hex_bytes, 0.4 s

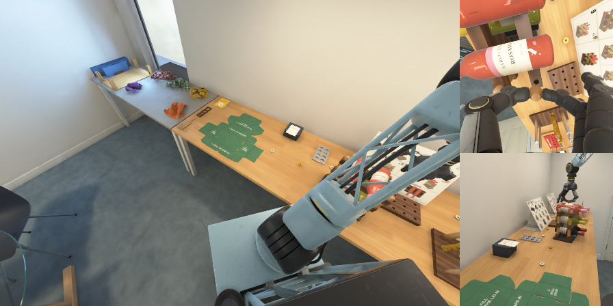R 804 647 341, 1 100 0, 88 -1 48, 18, tips 0 -23 157, 30 94 177, 0 18 160, -30 95 176. Base. Camera 922, 0 78 62, 100 0 0

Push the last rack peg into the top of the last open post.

80780C9057F4819800FC1800800800800800800800800800800800800800800800
